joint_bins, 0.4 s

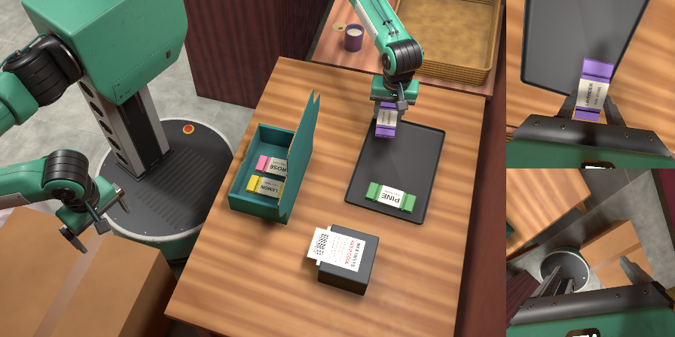R joints 115 77 -101 124 -78 98 -133, 436 -383 188, 0 0 -100, 0 -100 0, 110. L joints 88 46 -90 78 89 -88 -28, 688 337 66, -1 0 -100, -88 -48 1, 49. Torso joints 501. Base. Camera 1031 -484 1103, -41 37 -83, 75 66 -7

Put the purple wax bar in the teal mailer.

128 128 128 128 128 128 128 255 135 159 137 187 132 114 208 108 128 128 128 128
